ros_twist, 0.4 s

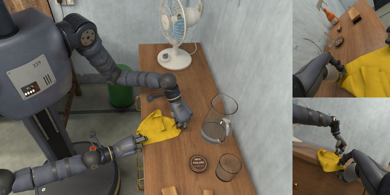R 368 221 4, 11 77 -62, 50 50 71, 21, tips 15 31 124, 24 61 125, 7 73 125, -10 40 66, -21 39 59. L 459 384 30, 5 10 -99, -95 31 -2, 0, tips 15 -38 125, 23 -46 124, 7 -49 126, -10 -43 56, -22 -42 51. Camera 744 -152 859, -45 50 -74, 74 67 0

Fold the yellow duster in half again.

right_twist: {linear: {x: 0.005, y: 0.007, z: 0.018}, angular: {x: 0.00, y: 0.00, z: 0.00}}
right_gripper: {position: 0.012}
right_thumb: {thumb_x: 0.000, thumb_y: 0.012, thumb_z: 0.000}
right_index: {index_x: 0.000, index_y: -0.012, index_z: 0.000}
right_middle: {middle_x: 0.000, middle_y: 0.000, middle_z: 0.000}
right_ring: {ring_x: 0.000, ring_y: 0.000, ring_z: 0.000}
right_little: {little_x: 0.000, little_y: 0.000, little_z: 0.000}
left_twist: {linear: {x: 0.000, y: 0.000, z: 0.000}, angular: {x: 0.00, y: 0.00, z: 0.00}}
left_gripper: {position: 0.000}
left_thumb: {thumb_x: 0.000, thumb_y: 0.000, thumb_z: 0.000}
left_index: {index_x: 0.000, index_y: 0.000, index_z: 0.000}
left_middle: {middle_x: 0.000, middle_y: 0.000, middle_z: 0.000}
left_ring: {ring_x: 0.000, ring_y: 0.000, ring_z: 0.000}
left_little: {little_x: 0.000, little_y: 0.000, little_z: 0.000}
